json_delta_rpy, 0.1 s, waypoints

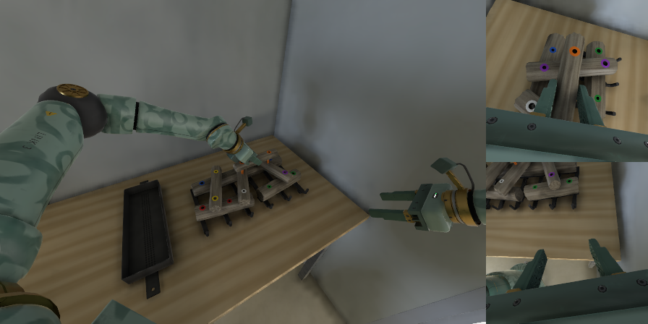R 522 -217 193, 34 61 -71, 87 -49 0, 66. L 629 154 156, 51 -42 -75, -64 -76 -1, 32. Base. Head 20 41. Camera 147 28 578, 71 25 -66, 34 -94 0

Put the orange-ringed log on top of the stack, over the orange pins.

{"right": {"rotation": {"roll": -0.4, "pitch": 0.4, "yaw": 0.7}}, "left": {"position": {"x": -0.4, "y": -0.2, "z": -2.0}, "rotation": {"roll": -0.9, "pitch": 0.3, "yaw": -0.4}, "grip": 0.20}, "head": {"pan": -0.1, "tilt": 0.0}}
